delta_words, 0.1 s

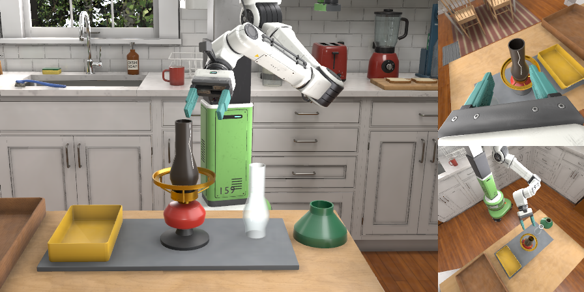R -33 269 1283, -23 56 -80, -96 0 28, 68. Camera 575, 0 27 96, 100 -1 0

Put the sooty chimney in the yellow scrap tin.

R left 22 up 3 near 14 cw 1
